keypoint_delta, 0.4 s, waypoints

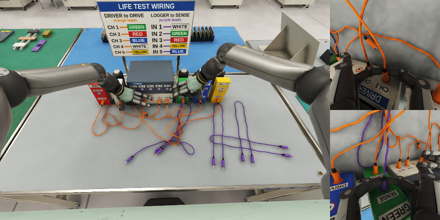R 102 594 537, -44 89 12, -90 -42 -15, 5, tips 0 -14 129, 23 78 145, 0 9 131, -23 78 145. L -159 662 531, 43 89 14, -90 42 13, 6, tips 0 14 128, 23 -85 142, 0 -10 130, -23 -87 141. Base. Head -2 53. Camera 693, 0 80 60, 100 0 0

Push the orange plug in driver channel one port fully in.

R500499500496498500505503501t500517488i500500500m500475481r500500500 L500498494505498500495503502t500485490i500496497m500523483r500505503 B500500500
